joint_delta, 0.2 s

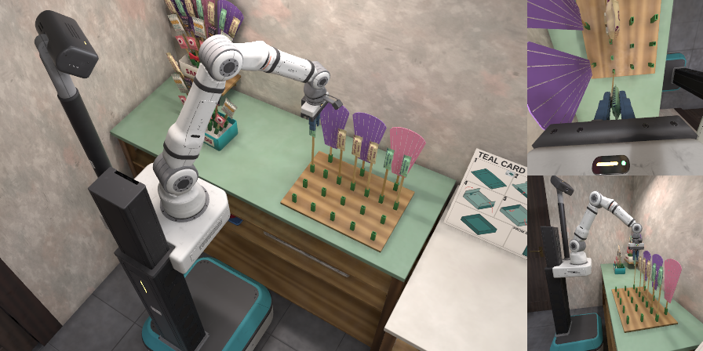R joints 27 25 104 0 51 63, 517 -237 283, 0 0 -100, -100 1 0, 16. Torso joints 594. Base. Camera -595 -819 1566, 50 37 -78, 54 -84 -5

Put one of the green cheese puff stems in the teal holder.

R500484488500527500494 B500500500
